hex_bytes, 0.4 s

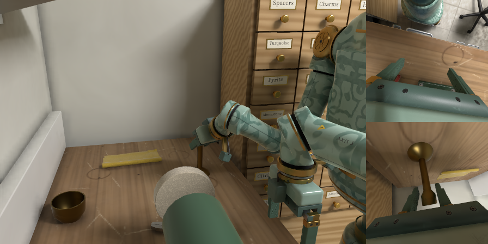R 53 384 895, -39 64 66, -86 0 -51, 41. L 208 399 500, 0 100 0, 21 0 -98, 110. Camera 484, 0 33 95, 100 0 0

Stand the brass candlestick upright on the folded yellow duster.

7E28007E68007FF800FF88007FF800800800800000
